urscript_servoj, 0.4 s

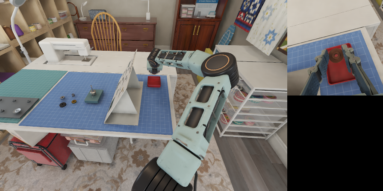R joints 78 63 69 87 -101 44 -119, 611 -482 112, 52 -47 -72, -65 -76 2, 35. Torso joints 231. Base. Camera -13 84 615, 60 -45 -66, -60 -80 0
servoj([1.3679, 1.0939, 1.1989, 1.5120, -1.7551, 0.7659, -2.0704])
rq_move(191)
set_torso([0.231])
set_base([0.000, 0.000, 0.0000])

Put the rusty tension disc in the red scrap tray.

servoj([1.3423, 1.1440, 1.1653, 1.4838, -1.8060, 0.7368, -2.0560])
rq_move(201)
